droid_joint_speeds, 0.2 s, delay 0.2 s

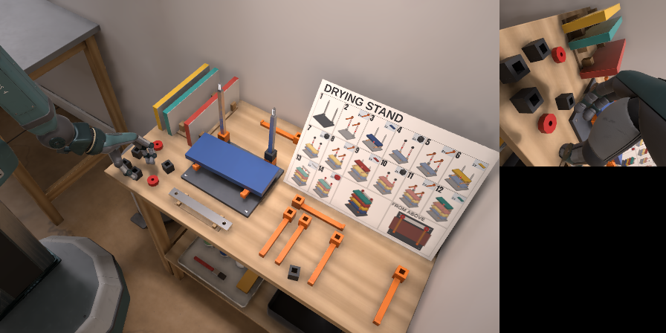R joints -57 31 137 -34 -44, 327 381 79, 50 0 -87, -1 100 0, 45, tips 15 17 124, 24 77 126, 6 77 126. Torso joints 612. Base. Camera 898 22 874, -33 51 -79, 84 55 1

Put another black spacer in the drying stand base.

[0.02, 0.01, -0.02, 0.01, -0.01, 0.53, 0.000, 0.000, 0.000, 0.000, 0.000, 0.000, 0.000, 0.000, 0.000, 0.000, -0.127, 0.000, 0.00]
